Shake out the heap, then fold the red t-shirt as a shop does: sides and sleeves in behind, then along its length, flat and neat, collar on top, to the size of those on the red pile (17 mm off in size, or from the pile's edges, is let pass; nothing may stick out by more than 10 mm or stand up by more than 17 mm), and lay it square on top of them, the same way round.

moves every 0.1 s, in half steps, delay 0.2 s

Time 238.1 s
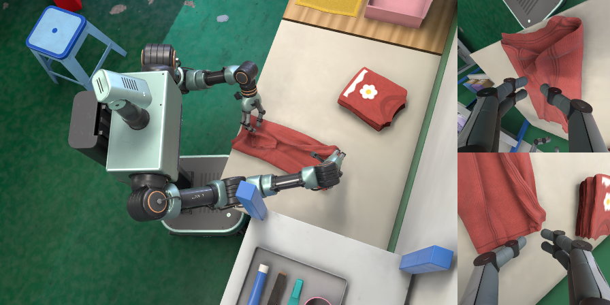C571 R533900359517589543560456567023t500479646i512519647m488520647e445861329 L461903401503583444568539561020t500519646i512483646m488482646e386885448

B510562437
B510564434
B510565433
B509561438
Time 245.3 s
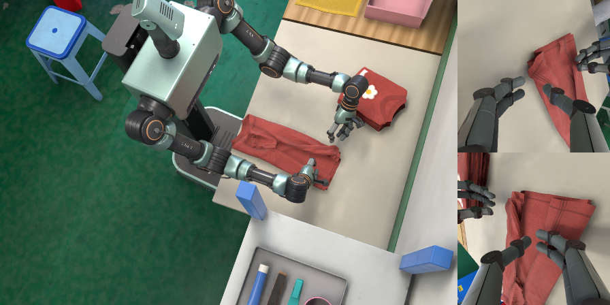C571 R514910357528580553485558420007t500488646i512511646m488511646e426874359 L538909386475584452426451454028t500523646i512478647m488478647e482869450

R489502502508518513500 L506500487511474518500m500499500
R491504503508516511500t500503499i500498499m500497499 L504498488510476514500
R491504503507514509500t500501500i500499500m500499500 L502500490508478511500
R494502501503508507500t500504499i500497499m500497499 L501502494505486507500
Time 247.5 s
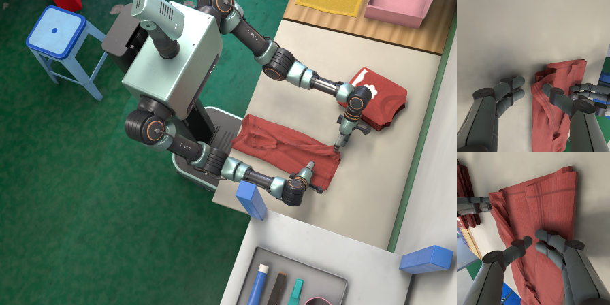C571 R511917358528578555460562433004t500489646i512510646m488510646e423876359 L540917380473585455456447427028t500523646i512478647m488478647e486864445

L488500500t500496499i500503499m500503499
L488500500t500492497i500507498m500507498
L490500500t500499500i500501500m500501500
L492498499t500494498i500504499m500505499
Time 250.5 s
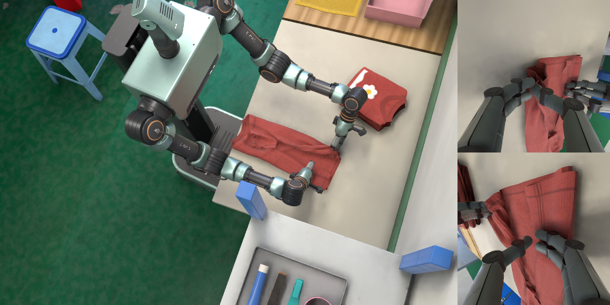C571 R511917358528578555460562433004t500489646i512510646m488510646e423876359 L536914378473585455456447427000t500505642i512494644m488492645e482867444

L493490481504500499500
L492494472505500497500
L491496470507500497500
L491496470507500497500
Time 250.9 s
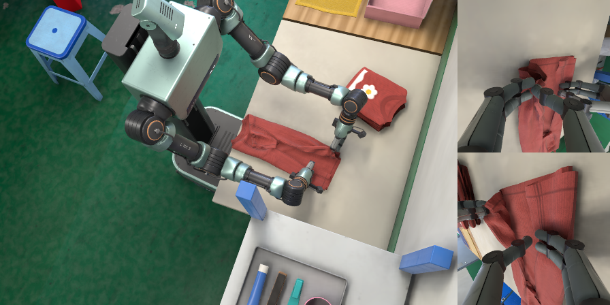C571 R511917358528578555460562433004t500489646i512510646m488510646e423876359 L535912375473586456456449427000t500505642i512494644m488492645e482865441

L490496472505500497500
L492502474m500516493
L491508478
L493512483
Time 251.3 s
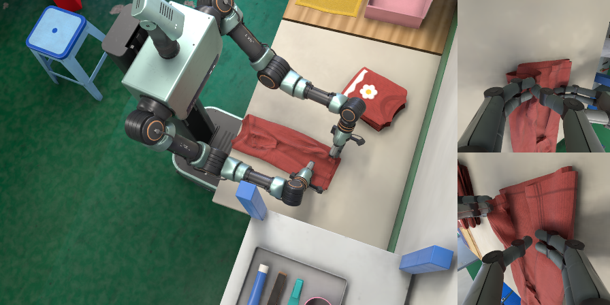C571 R511917358528578555460562433004t500489646i512510646m488510646e423876359 L534911369475588460454453425000t500505642i512494644m488492645e481863436

L492512487i500514494m500516492
L493508491
L497504495t500483491
hold
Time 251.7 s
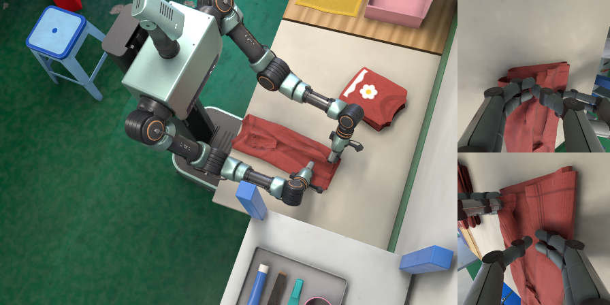C571 R511917358528578555460562433004t500489646i512510646m488510646e423876359 L532914364475588460454453425000t500505642i512494644m488492645e481861434

Lt500483490
L498498502t500483490i500514493m500517492
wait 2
Lt500488494i500510496m500513495
Lt500500499i500501500m500503499
L498498500t500508503i500494502m500496501
L498500500t500511503i500492502m500494501
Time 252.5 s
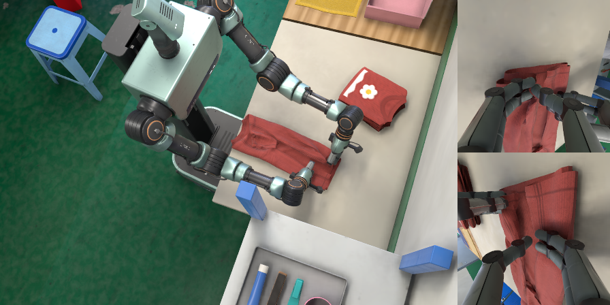C571 R511917358528578555460562433004t500489646i512510646m488510646e423876359 L532915364475588460454453425000t500505643i512494645m488492646e481861433

L496500499t500512503i500490502m500492501
L496500497t500506501i500494501m500495500
L495498495
L495498495
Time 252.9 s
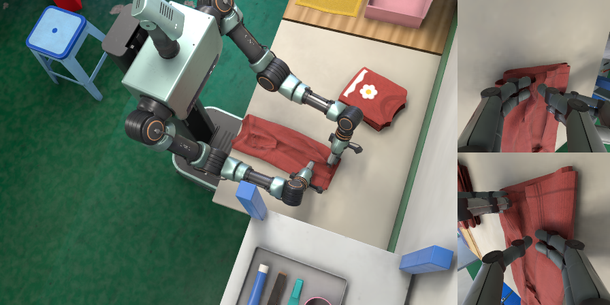C571 R511917358528578555460562433004t500489646i512510646m488510646e423876359 L532915363475588460454453425013t500516646i512486647m488486647e481861433

L493498493
L492498489
L490496486
Rt500498500i500501500m500502500 L491496490t500501500m500499500
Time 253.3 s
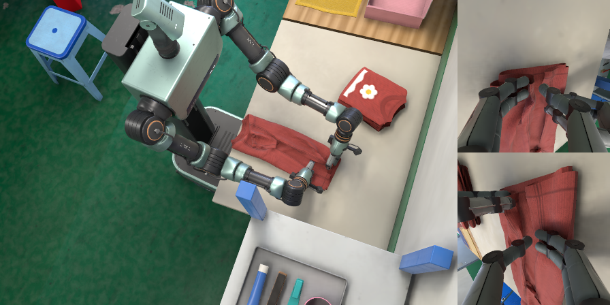C571 R511917358528578555460562433004t500489646i512510646m488510646e423876359 L531915362475588460454453425015t500517646i512484647m488485646e481860432

R498494502500500502500 L494490497
R498488500498500502500t500497500i500503500m500503500 L498482502i500499500
R500480498496500501500 L501474506
R499476496494500501500t500498500i500503500m500503500 L503470509m500499500
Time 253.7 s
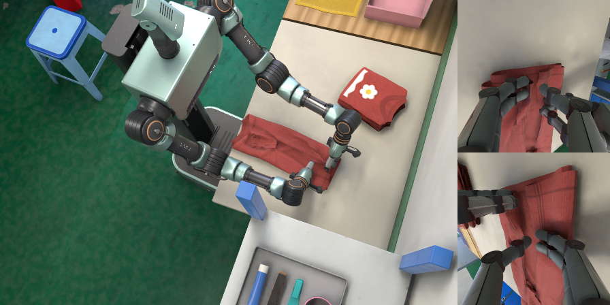C571 R511916358527579555459561432006t500488646i512511646m488511646e423876359 L530914360475588460454453424016t500517646i512484647m488484646e480860431

R499472494494498501500 L502472511502500498500
R497474491491498503500t500498500i500502500m500502500 L502482512
R500480486487500504500 L502490514507498497500
R503490484485500508500t500498500i500502500m500502500 L505496519509498493500t500501500i500499499
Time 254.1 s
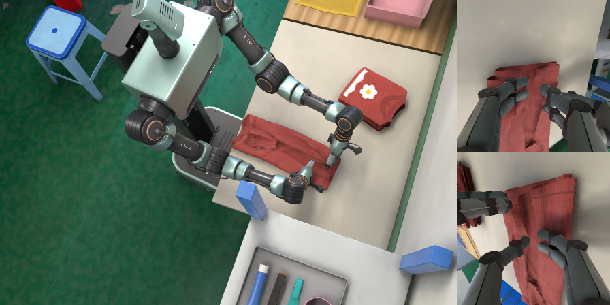C571 R511912356526581552459558430011t500485646i512514646m488514646e424875359 L531909361476589461454454424017t500518646i512483647m488483646e480860431

R507494479482500509500 L505496521511500494500
R512494474480502509500t500498500i500502500m500502500 L508498526511500494500t500501500i500499500m500499500
R515496468478502509500 L509500530511498492500
R518496464478500509500t500498500i500502500m500502500 L509502532511498494500t500501500
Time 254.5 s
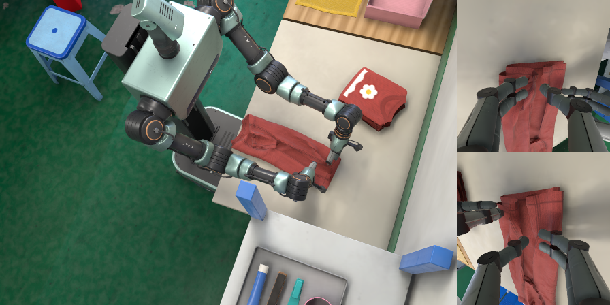C571 R512910352521588542456547423015t500483646i512515646m488515646e428873360 L532908365480592467453461421018t500518646i512483646m488483646e479861431

R520494465481500507500 L509502532511500494500
R520496467485502506500t500498500i500502500m500502500 L509502530509500495500
R514498476489502504500 L504502523507500497500
R507498485491500503500 L502500514505500497500
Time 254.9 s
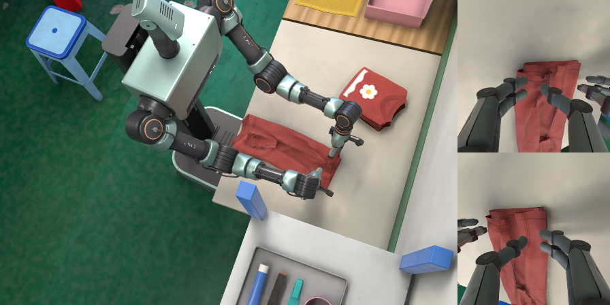C571 R516910344516594529453533418019t500482646i512517646m488517646e434868358 L535909372485595474452470418020t500519646i512482647m488482647e478862432

R501498494496500501500
L498498502
hold
hold
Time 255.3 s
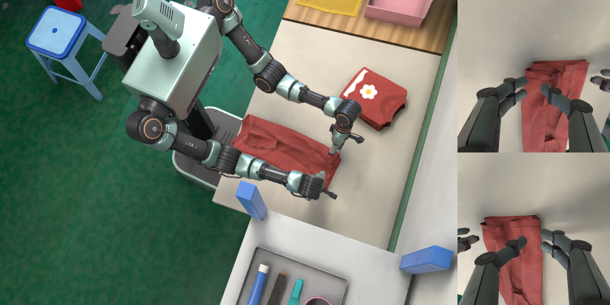C571 R518910341514596524452528417021t500480646i512518646m488518646e437865357 L536910375486596476452473417020t500519646i512482647m488482647e478863433

R498500502 L498498502498500502500t500499500i500501500m500501500
R498504502498500500500 L496500501m500501500
R500512502496500501500 L492502501495500503500t500496499i500504499m500503499
R500518502495500503500 L488502500491500503500t500497500i500503500m500503500
R500520502493500503500 L486504498489500504500t500495498i500504499m500504499
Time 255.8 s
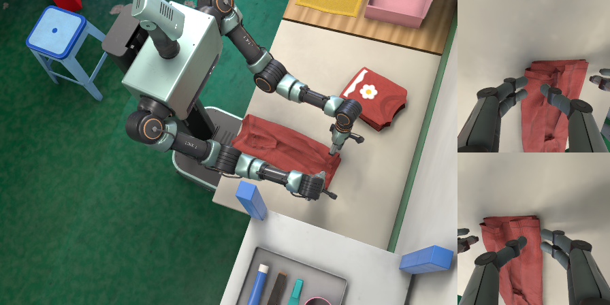C571 R518910340514596524452527417021t500480646i512518646m488518646e437865357 L536910375486596476452472417019t500519646i512483647m488483646e478863433

R499520504493500503500 L485506495489500506500t500498500i500502500m500502500
R499520504493500503500 L483506493489500506500t500497499i500503499m500502499
R500520502495500503500 L483508493489500506500t500492497i500506498m500506498
R500514500496500501500 L484506489489500506500t500500501i500501500m500500501
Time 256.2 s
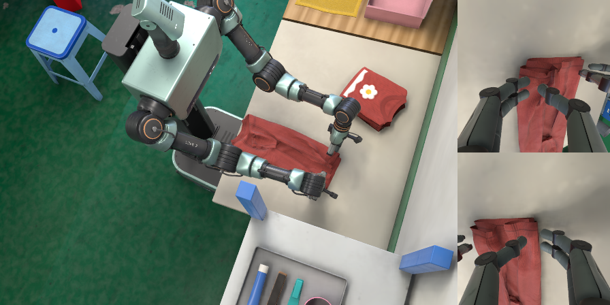C571 R518915341512597520451523416021t500480646i512518646m488518646e437865358 L533911374482593469453464419011t500514644i512486646m488486646e477865435

R500508500 L484506487489500506500t500495498i500504498m500504499
R498502502 L484506487491500507500t500503502i500499501m500500501
L482508485493500507500t500499500i500501500m500502500
L483508479492502509500t500502502i500499502m500500501
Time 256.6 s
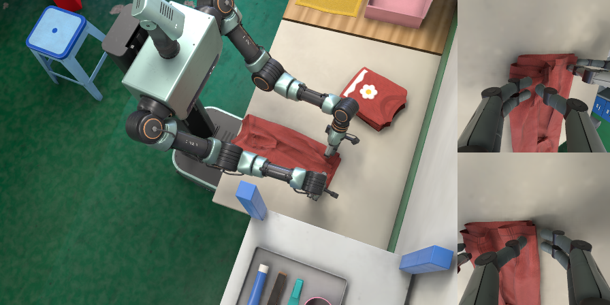C571 R519919341510598517451520415021t500480646i512518646m488518646e438864359 L530913371478590462455456423005t500511644i512490645m488488646e476867437

L482506477492502509500t500497499i500502499m500502499
L484502475493502507500t500502501i500498501m500499501
L484500475493502507500t500501501i500499501
L483498477493502505500t500502501i500498501
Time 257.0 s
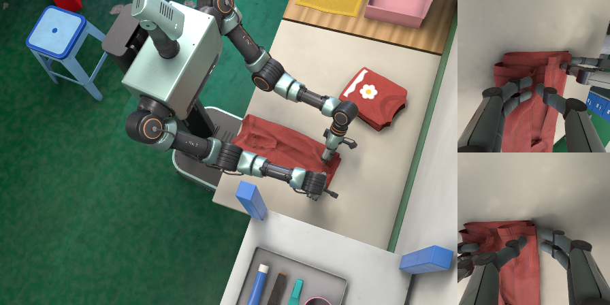C571 R519919341510598517451520415021t500480646i512518646m488518646e438865359 L526915367472586457457449426004t500511645i512490646m488490646e476866436

L483498477493502503500t500497499i500502499m500502499
L487498482495500503500t500500501i500501500m500501500
L492496489495500503500t500501500i500499500m500499500
L496490497497500504500i500499501m500499501
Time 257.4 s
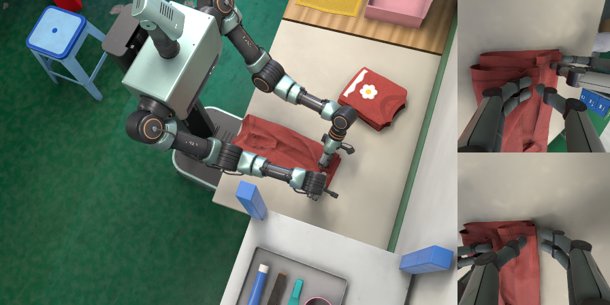C571 R519919341510598517451520415021t500480646i512518646m488518646e438865359 L523915361468583454458444429006t500512645i512489646m488489647e476865434

L499480504m500499500
L501470506t500501500
L501468508
L502474511503500496500
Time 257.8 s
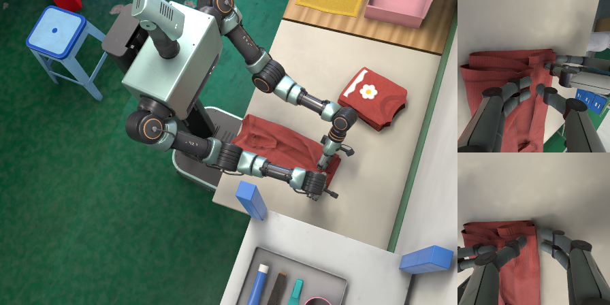C571 R519919341510598517451520415021t500480646i512518646m488518646e438865359 L522913360466581452460441430007t500512645i512489647m488489647e476865434

L502486512507500495500t500502500i500498500m500498500
L506492513511500492500
L512496516514500488500t500503500i500497500m500497500
L517498521516498486500
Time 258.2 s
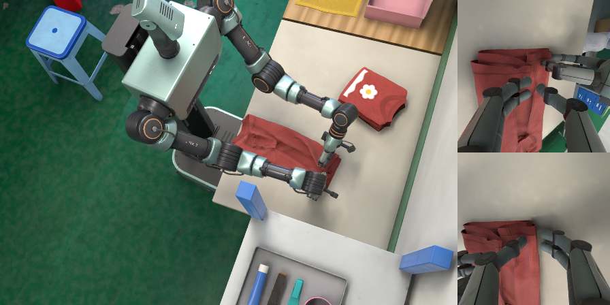C571 R519919341510598517451520415021t500480646i512518646m488518646e438865359 L523908362468583454459444428008t500513645i512488647m488488646e476865434

L522498526518498487500t500502500i500497500m500497500
L525498530518498487500
L529500531516500488500t500502500i500497500m500497500
L529502531514500488500m500498500
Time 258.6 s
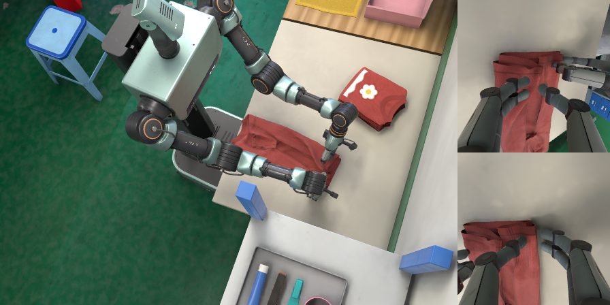C571 R519919341510598517451520415021t500480646i512518646m488518646e438865359 L527908366476590464455457422013t500516645i512486647m488485646e476864432

L528502529514498490500t500503500i500497500m500498500
L520502524510498491500
L512500514505500495500m500499500
L503500507
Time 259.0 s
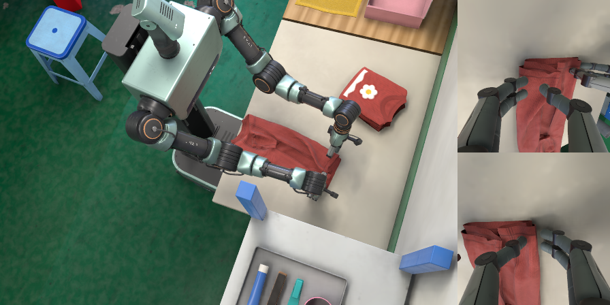C571 R519919341510598517451520415021t500480646i512518646m488518646e438865359 L534909373484595474452469418018t500518645i512483647m488483646e477863433

hold
hold
R498498502500500502500 L498500502502500500500
L498504500504500499500
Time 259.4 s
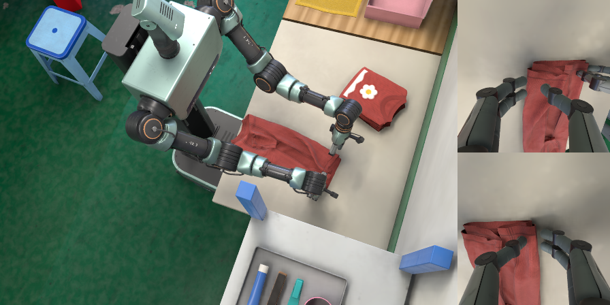C571 R519919341510598517451520415021t500480646i512518646m488518646e438865359 L536910375486596476452472417021t500520645i512481647m488482647e478863433

R498498502498500502500 L496512499504500499500
R498498502 L494518499507500497500
R497498504498500502500 L496522499509500497500
R497498504497500504500 L496522499511502498500
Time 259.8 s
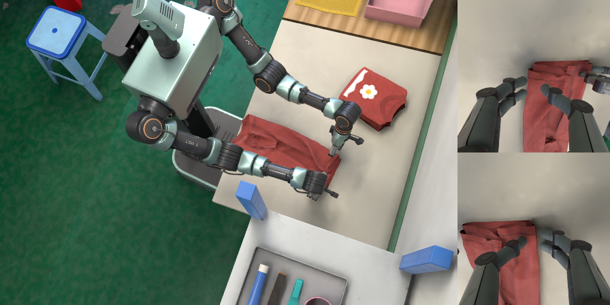C571 R518919341509598516451518415021t500480646i512518646m488518646e438864359 L536912374487597479451475416021t500520645i512481647m488482647e478862432

R497498504 L496520499511502498500
R497498504498500502500 L496518499509500497500
L496514499
L496508501502500498500
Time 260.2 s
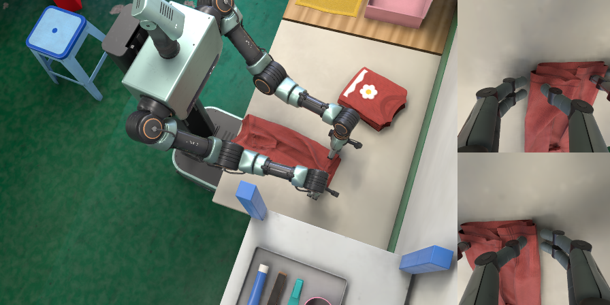C571 R518919341507599515450516415021t500480646i512518646m488518646e439864360 L535917374488598486450482415021t500520645i512481647m488482647e478861430

L498502502502500498500
hold
R498498500500500502500
L498498502
